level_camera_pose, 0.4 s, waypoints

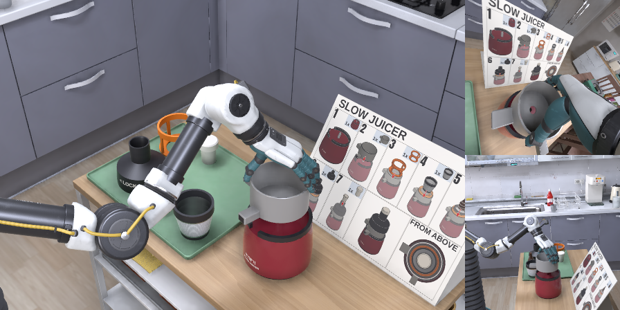R 98 829 964, 0 100 0, 100 0 -4, 96, tips 15 -23 117, 22 111 121, 4 112 122, -12 108 121, -28 104 102. Base. Camera 1049, 0 62 78, 100 0 0
R524707491500600500600500496096t500500500i500500500m500500500r500500500l500500500 B500500500

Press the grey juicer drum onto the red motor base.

R525712490500600502600500496096t497511503i498482505m500493501r501495502
